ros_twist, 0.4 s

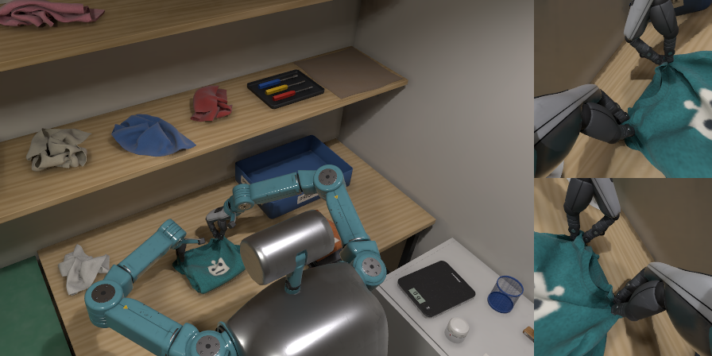R 596 -41 53, -11 -1 -99, 85 51 -10, 0, tips 15 38 125, 22 49 125, 6 49 126. L 577 108 53, -11 -1 -99, -95 31 10, 0, tips 16 -38 125, 21 -52 126, 6 -48 125. Base. Camera -443 471 1311, 63 -43 -65, -53 -85 4

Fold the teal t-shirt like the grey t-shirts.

right_twist: {linear: {x: 0.001, y: 0.001, z: -0.003}, angular: {x: 0.00, y: 0.00, z: 0.00}}
right_gripper: {position: 0.000}
right_thumb: {thumb_x: 0.000, thumb_y: 0.000, thumb_z: 0.000}
right_index: {index_x: 0.000, index_y: 0.000, index_z: 0.000}
right_middle: {middle_x: 0.000, middle_y: 0.000, middle_z: 0.000}
left_twist: {linear: {x: 0.001, y: 0.001, z: -0.002}, angular: {x: 0.00, y: 0.00, z: 0.00}}
left_gripper: {position: 0.000}
left_thumb: {thumb_x: 0.000, thumb_y: 0.000, thumb_z: 0.000}
left_index: {index_x: 0.000, index_y: 0.000, index_z: 0.000}
left_middle: {middle_x: 0.000, middle_y: 0.000, middle_z: 0.000}
cmd_vel: {linear: {x: 0.000, y: 0.000}, angular: {z: 0.000}}
